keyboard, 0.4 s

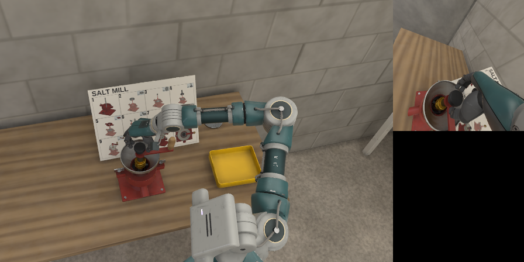R -83 1142 769, 0 100 1, -95 -1 31, 46, tips 15 17 124, 24 78 125, 6 77 125, -10 41 66, -22 39 59. Base. Camera 2153, 8 80 60, 100 -10 0

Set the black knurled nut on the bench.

> e38 x1
